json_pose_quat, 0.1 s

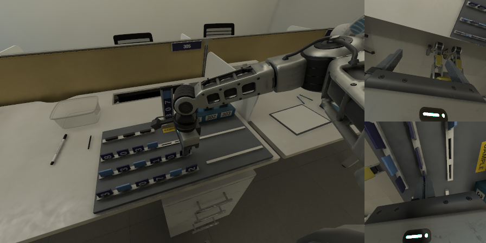R 414 -131 42, 0 0 -100, 100 0 0, 3. L 280 320 303, 0 0 -100, 0 -100 0, 110. Base. Head -18 42. Camera 120 -26 460, 71 -23 -67, -31 -95 0
{"right": {"position": [0.414, -0.131, 0.042], "rotation": [0.002, 0.708, 0.706, -0.001], "gripper": 0.003}, "left": {"position": [0.280, 0.320, 0.303], "rotation": [0.000, 1.000, 0.000, 0.000], "gripper": 0.110}, "base": [0.000, 0.000, 0.000], "head": [-0.313, 0.734]}

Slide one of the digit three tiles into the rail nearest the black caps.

{"right": {"position": [0.415, -0.132, 0.065], "gripper": 0.000}, "left": {"position": [0.279, 0.320, 0.303]}}
